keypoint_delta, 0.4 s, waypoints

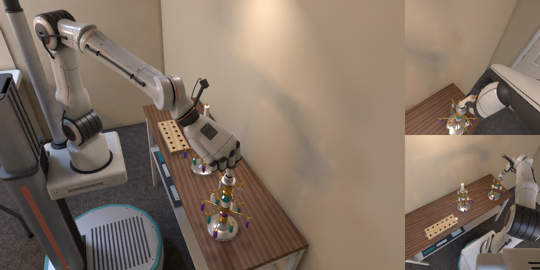R 96 578 625, 26 94 24, 72 -3 -70, 6, tips 21 46 177, 22 83 178, 9 64 89, -14 61 79, -31 60 72. Base. Camera 945, 2 60 80, 100 -3 0

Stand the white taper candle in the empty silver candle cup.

R504499504492504486483505495t501517495i502485495m500500500r500500500l501499501 B500500500
